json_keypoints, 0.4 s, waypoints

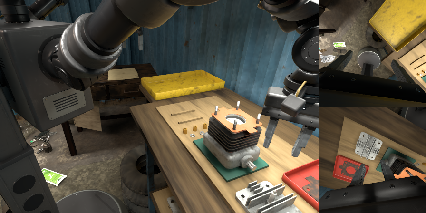R 235 -710 1028, 1 1 -100, -10 99 0, 43. L 550 47 1102, 0 0 -100, 0 -100 0, 110. Camera -173 -690 1297, 70 53 -48, 61 -79 0
{"right": {"points": [234.8, -710.3, 1147.8, 238.7, -741.0, 1027.6, 232.2, -678.3, 1027.9]}, "left": {"points": [550.3, 47.0, 1221.9, 550.2, -17.9, 1101.8, 550.2, 112.1, 1101.9]}}

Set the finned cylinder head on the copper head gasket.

{"right": {"points": [214.8, -727.9, 1074.2, 200.7, -756.3, 954.2, 229.2, -700.0, 954.2]}, "left": {"points": [550.6, 47.9, 1222.0, 550.7, -17.1, 1102.0, 550.4, 112.9, 1102.1]}}
